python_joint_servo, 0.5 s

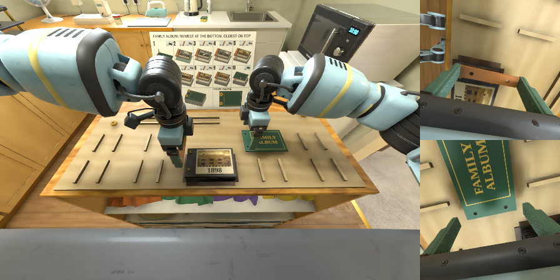R joints 112 32 -85 98 -93 95 -25, 508 -139 60, -1 -2 -100, -100 -1 1, 106. L joints 134 28 -105 115 -78 78 -6, 421 87 92, 1 1 -100, 100 0 1, 95. Torso joints 416. Base. Head 0 52. Camera 184 0 436, 62 0 -79, 0 -100 0
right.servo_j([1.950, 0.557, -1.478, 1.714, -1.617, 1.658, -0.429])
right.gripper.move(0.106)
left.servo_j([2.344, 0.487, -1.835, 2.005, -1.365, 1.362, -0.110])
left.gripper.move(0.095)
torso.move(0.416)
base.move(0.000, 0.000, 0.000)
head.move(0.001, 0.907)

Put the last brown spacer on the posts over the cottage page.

right.servo_j([1.960, 0.556, -1.497, 1.715, -1.610, 1.646, -0.426])
left.servo_j([2.346, 0.429, -1.823, 2.039, -1.359, 1.344, -0.020])
left.gripper.move(0.090)
torso.move(0.417)
head.move(-0.001, 0.905)
